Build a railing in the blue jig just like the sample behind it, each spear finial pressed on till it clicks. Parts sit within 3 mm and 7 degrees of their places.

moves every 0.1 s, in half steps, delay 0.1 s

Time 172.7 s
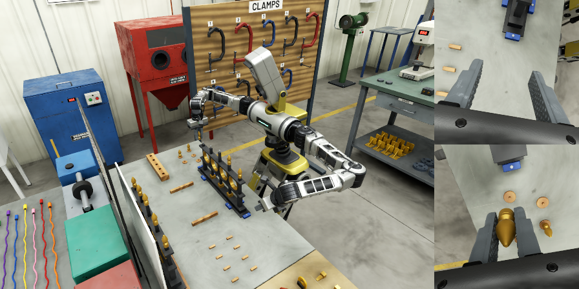C532 R468703596500600500414500449019e480663667 L539704457469579553586500551055e622666457

R541436420
R542444414e460460410
R545452411e470450408 Le503496501
R548458407e480444405
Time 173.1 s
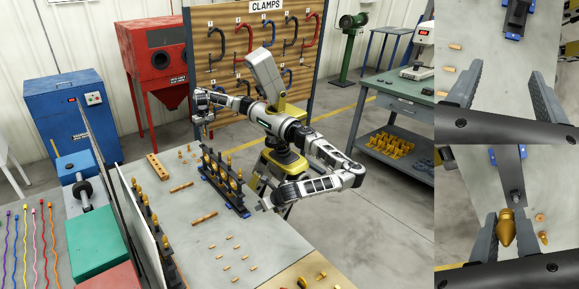C532 R477689578500600500414500449019e470656649 L539704457469579553586500551055e622667457

R549468405e487450402
R548476403
R547486401
R545494402
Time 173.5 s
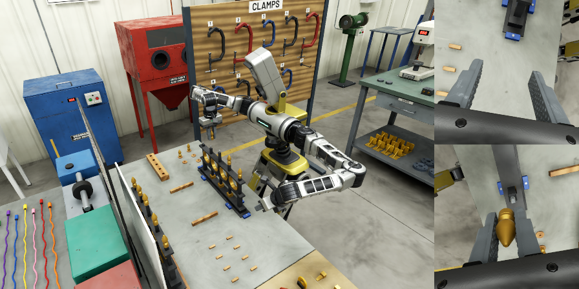C532 R488682557500600500414500449019e467646626 L539704457469579553586500551055e622666457

R537500413
R530504429
R516504461
hold
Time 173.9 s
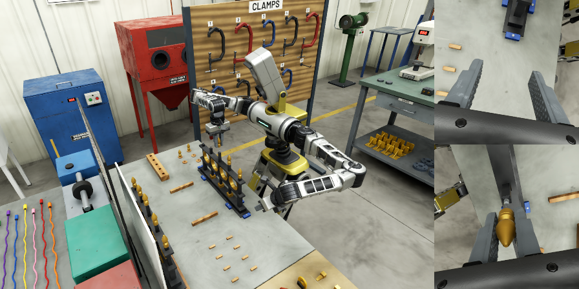C532 R496683540500600500414500449019e470643606 L539704457469579553586500551055e622666457

R498500501
hold
R500502500
R500510500
